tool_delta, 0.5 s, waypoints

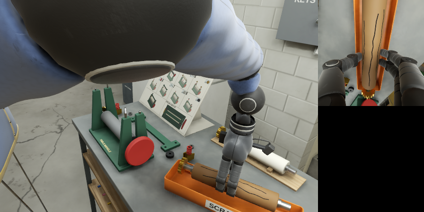R 216 490 492, 0 100 0, -51 0 -86, 44, tips 0 -34 176, 15 33 178, -15 32 178. Camera 581, 1 45 89, 100 -2 0

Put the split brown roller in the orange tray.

R499499536500500500485t500532489i500473491m500473492
